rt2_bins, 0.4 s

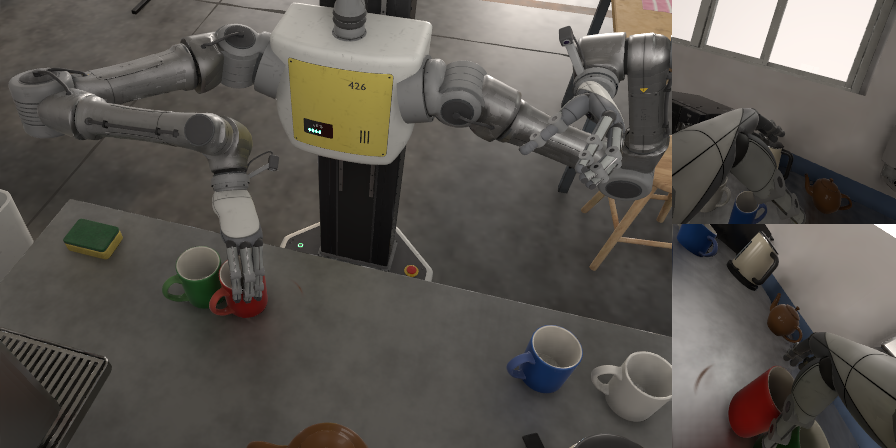R 522 -59 94, 32 -3 -95, 78 58 24, 104, tips 9 -11 133, 25 113 134, 7 113 136, -11 113 132. L 361 395 344, 71 -56 -43, -70 -61 -37, 104, tips 9 10 133, 25 -112 135, 7 -113 135, -11 -113 131. Camera 1032 257 893, -63 -18 -76, -28 96 0

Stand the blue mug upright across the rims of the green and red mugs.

0 117 103 178 128 128 118 0 128 128 128 128 128 128 128 128 128 128 128 128 157 142 101 177 155 126 0 128 128 128 128 128 128 128 128 128 128 128 128
